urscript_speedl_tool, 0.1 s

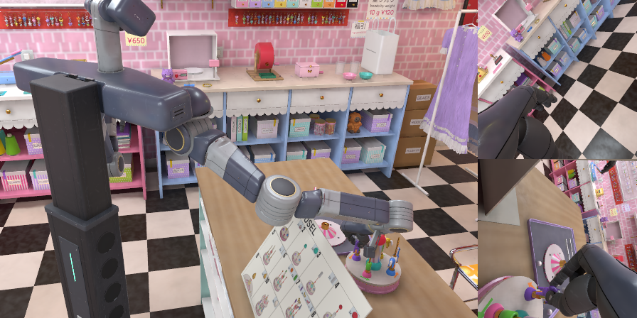R 359 743 979, 28 88 39, -78 -3 62, 1, tips 16 33 125, 16 54 126, 6 45 63, -10 43 56, -22 42 51. L -435 639 1586, 0 100 -1, -16 -1 -99, 96, tips 15 12 123, 21 -106 124, 4 -106 125, -13 -107 122, -28 -104 102. Base. Camera 858, 1 44 90, 100 -3 0

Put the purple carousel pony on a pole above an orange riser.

speedl(in_tool([0.000, 0.000, 0.000, 0.00, 0.00, 0.00]), a=5) # right
rq_move(246) # right
set_thumb([-0.001, -0.018, 0.001]) # right
set_index([-0.002, 0.012, 0.000]) # right
set_middle([0.000, 0.000, 0.000]) # right
set_ring([0.000, 0.000, 0.000]) # right
set_little([0.000, 0.000, 0.000]) # right
speedl(in_tool([0.000, 0.000, 0.000, 0.00, 0.00, 0.00]), a=5) # left
rq_move(0) # left
set_thumb([0.000, 0.000, 0.000]) # left
set_index([0.000, 0.000, 0.000]) # left
set_middle([0.000, 0.000, 0.000]) # left
set_ring([0.000, 0.000, 0.000]) # left
set_little([0.000, 0.000, 0.000]) # left
set_base([0.000, 0.000, 0.00])
